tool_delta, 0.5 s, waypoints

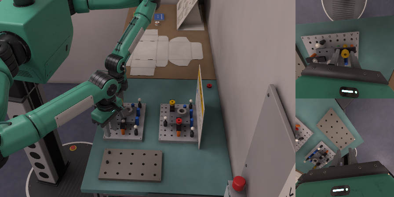R -156 781 720, 0 100 0, -56 0 -83, 26. L -163 934 1056, -1 100 0, 33 1 95, 34. Camera 1886, -2 66 75, 100 3 0

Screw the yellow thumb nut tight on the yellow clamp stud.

R500500500500500500500 L500501501500500370501
